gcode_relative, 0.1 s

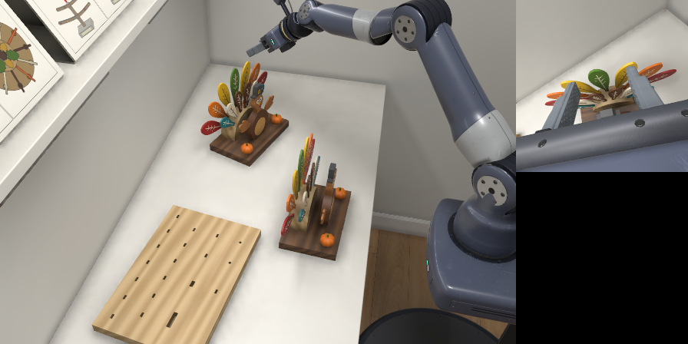R 693 -442 325, 74 -25 -63, -32 -95 0, 60. Base. Camera 368 882 1096, 18 -71 -68, -97 -24 0

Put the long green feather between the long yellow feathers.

G91 G1 X-5.1 Y-0.3 Z3.5
